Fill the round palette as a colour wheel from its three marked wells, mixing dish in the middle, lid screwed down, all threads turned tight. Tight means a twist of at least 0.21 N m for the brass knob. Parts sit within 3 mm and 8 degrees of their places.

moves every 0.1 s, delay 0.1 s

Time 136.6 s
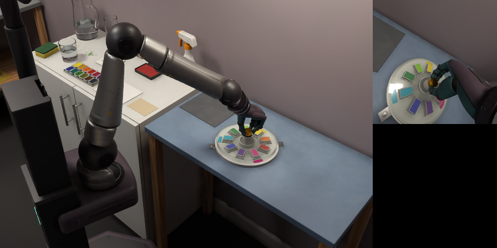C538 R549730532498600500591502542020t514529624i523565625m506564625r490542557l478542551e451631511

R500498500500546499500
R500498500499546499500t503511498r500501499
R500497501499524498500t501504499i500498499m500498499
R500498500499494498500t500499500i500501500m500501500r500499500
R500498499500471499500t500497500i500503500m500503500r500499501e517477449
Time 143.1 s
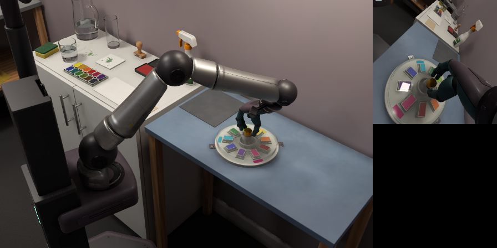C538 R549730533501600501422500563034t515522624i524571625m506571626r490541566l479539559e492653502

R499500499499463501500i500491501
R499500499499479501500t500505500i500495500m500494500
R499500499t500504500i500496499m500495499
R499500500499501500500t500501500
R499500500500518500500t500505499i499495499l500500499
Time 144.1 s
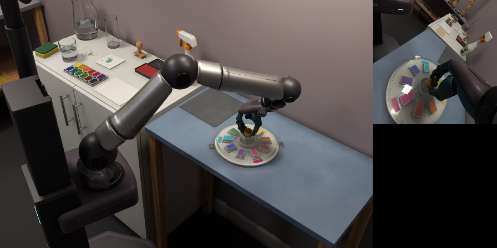C538 R549730533500600500435500576021t514528624i524563626m506564625r491540563l479539557e487647500

R499499499501573500500r500500497
R499499499500572499500i498495498m500497498r500501497l500500498e446465501
R499499499500572499500
R499499499500571499500t502511497r500501497l500500498
R499499499500566499500t502513497i499494499m500496499l500501498
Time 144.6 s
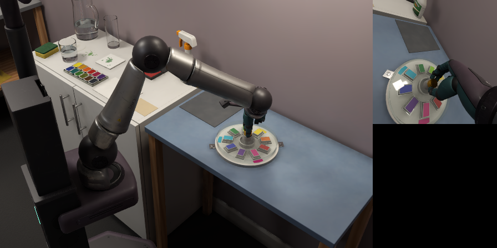C538 R549730533499600500533500594021t514527624i524562625m506563625r490541558l479540553e465633500

R499499499500560499500t503514496i499493498m500495498r500501498
R499499499500554499500i499492498m500494498l500501499
R500499499500548499500r499501499l500501499e470499536
R500499500499544499500t503512497
R500499500499542500500
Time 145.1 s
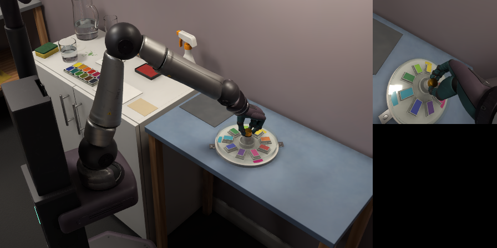C538 R549730532499600501592500539020t515529624i525564626m506564625r490542556l478541551e451631511

R500500500499544500500
R500499500499544499500t501510497i498493498m500495498
R499498500498521499500t500504499i499497499m500498499
R499498500498491499500t500499500i500501500m500502500
R499499499499469500500t501497500i500503500m500503500e519478447
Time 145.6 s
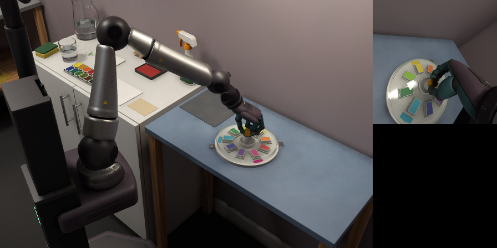C538 R549730533500600501600500490021t515528624i524564626m506565625r490542556l478542551e443637530

R500499499499460500500t500495500i500505500m500505500
R500498500500459499500t499494500i500508499m500507500r500498503l500499501
R500497500500457499500t500497500i499506499m500504500r500498506l501498505e525490447
R500496500500453499500i499503500r500499505l500499504
R500496500501449499500i499500500r500500503l501499506
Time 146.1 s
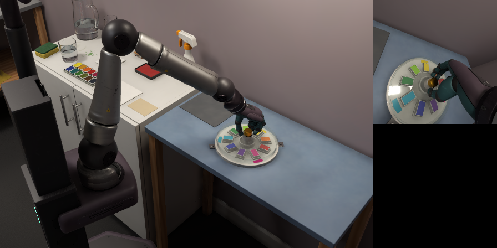C538 R549731532499600499590501544035t515522624i524572625m506572625r490540560l478540554e454630506

R501497501501443499500r500500502
R501498500502436500500i500499500r500500502l501499504
R500499500502431500500r500500502l500500502
R500499499501428500500r500500502e555529494
R499500499501427501500r500500502
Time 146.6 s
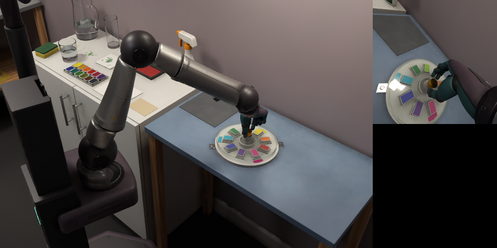C538 R549730533500600499525501597034t515522624i524572625m506572625r490541564l478539559e471636498

R499500498501426501500r500500502
R499501498500427501500
R499501497500427501500e546542514
R499501498499432501500
R499500499499439501500i500499500
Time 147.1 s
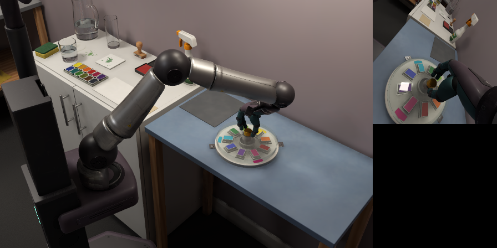C538 R549730533501600501429500570034t515522624i524572625m506572625r490541566l478539559e491651501

R499500499499454501500t500509500i500495500m500491500
R499500499499471501500
R499500499499486501500t500503500i500495500m500495500
Rt500498500i500495500
Rt499500500i501500500
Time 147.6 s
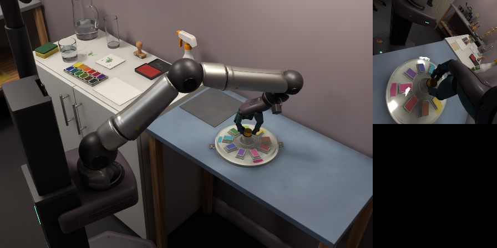C538 R549730533500600500403500525024t516527624i524566625m506565625r490541566l478539559e495658505

Rt500507498i500499499m500497499r500500499l501500499
Rt501513497i499497499m500495498r500500497l501500497
Rt501514497i499495499m500494498
R499499500500504500500r500500497l501500497
R499499500500518500500r500500497l501500498
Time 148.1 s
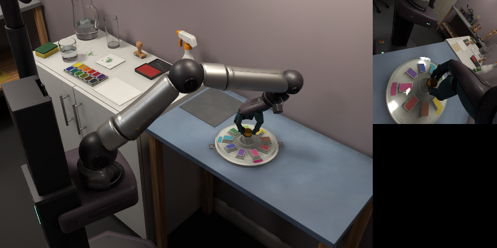C538 R549730533500600500403500526021t515528624i524565625m506564625r490540563l479539556e495658505

R499499500500535500500l501500498
R499499499500552500500t501510498i499497499m500495499r500500497l500500498e481475484
R499499500500564500500t501509498m500496499l500500498
R499499500501570500500r500501497l500500498
R499499500501572500500t501510497l500501498
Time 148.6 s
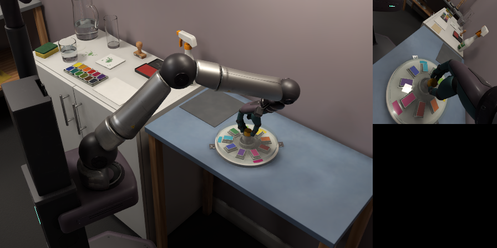C538 R549730533500600499443500582021t515528624i523565625m506564625r490540559l479540553e487647499

R499499500501573499500t501512497i500496499m500495498r500501498e449462496
R499499500500573499500t502514496r500501498l500501499
R499499500500573499500i499495499m500494498l500501499
R499498500500571499500r500501499
R499498500500565499500r500502499l500501499
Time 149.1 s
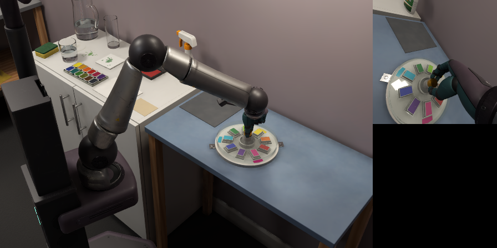C538 R549730533499600499543501590021t515528624i524564625m506563625r490542556l478541551e466634499

R499499499500560499500
R499499500500554499500
R499499500500548499500
R499499500500544499500e471504548
R499499500499542499500
